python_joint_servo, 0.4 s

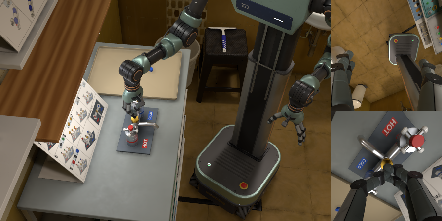R joints 23 9 74 8 -96 14, 537 -306 974, 2 -1 -100, 96 -28 2, 0, tips 0 -1 143, 12 2 144, -12 1 144. L joints -32 6 130 7 -98 91, 240 250 971, -1 -2 -100, -7 -100 2, 126, tips 0 75 145, 12 -74 147, -12 -74 147. Torso joints 929. Base. Camera 1305 462 2244, -51 -40 -76, -61 79 -1
right.servo_j([0.395, 0.160, 1.296, 0.145, -1.678, 0.236])
right.gripper.move(0.000)
right.move_thumb(0.000, -0.001, 0.143)
right.move_index(0.012, 0.002, 0.144)
right.move_middle(-0.012, 0.001, 0.144)
left.servo_j([-0.553, 0.111, 2.264, 0.114, -1.714, 1.580])
left.gripper.move(0.126)
left.move_thumb(0.000, 0.075, 0.145)
left.move_index(0.012, -0.074, 0.147)
left.move_middle(-0.012, -0.074, 0.147)
torso.move(0.929)
base.move(0.000, 0.000, 0.000)

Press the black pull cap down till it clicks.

right.servo_j([0.351, 0.189, 1.432, 0.183, -1.779, 0.254])
right.gripper.move(0.021)
right.move_thumb(0.000, -0.020, 0.146)
right.move_index(0.012, 0.019, 0.146)
right.move_middle(-0.012, 0.019, 0.147)
left.servo_j([-0.560, 0.113, 2.272, 0.115, -1.714, 1.582])
